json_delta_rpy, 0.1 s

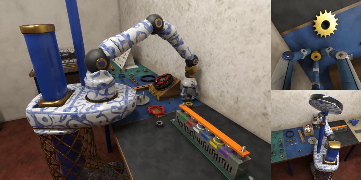R 565 224 14, 0 -1 -100, -87 50 0, 33, tips 0 -25 146, 21 12 146, -21 12 146. Base. Camera 225 -709 509, 0 91 -41, 100 -2 -4

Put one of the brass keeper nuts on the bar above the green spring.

{"arm": {"grip": 0.18, "thumb": {"thumb_x": 0.0, "thumb_y": 1.7, "thumb_z": -0.3}, "middle": {"middle_x": 0.9, "middle_y": -0.9, "middle_z": -0.5}}}
